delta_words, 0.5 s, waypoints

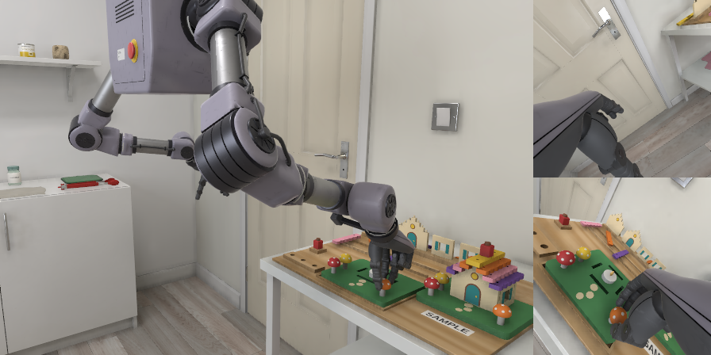R 256 379 827, 0 100 0, 63 0 77, 28, tips 13 25 124, 22 67 125, 5 68 126, -12 43 56, -28 40 51. L -200 345 1479, -1 100 1, -81 0 -59, 96, tips 15 12 123, 26 -105 124, 5 -106 125, -16 -106 122, -40 -102 103. Base. Camera 1237, 0 18 98, 100 -1 0

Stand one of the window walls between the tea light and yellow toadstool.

R up 5 close 5t502503500i500499500m500497499r500497510l501497509 L right 0 B500500500
